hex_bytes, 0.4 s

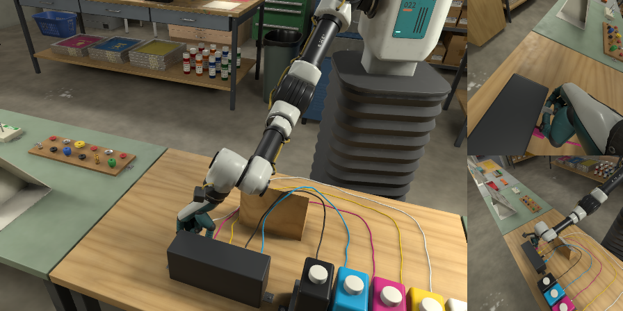R -69 666 577, 16 92 -36, -89 29 35, 0, tips 16 37 103, 18 59 108, 6 45 63, -10 43 56, -22 42 50. Base. Camera 703, 2 56 83, 100 -3 0

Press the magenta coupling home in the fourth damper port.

7EA80B8067FE7F5810E277D46E48537CF9398568007FD8247FC7F08218017FB80F8047FF803
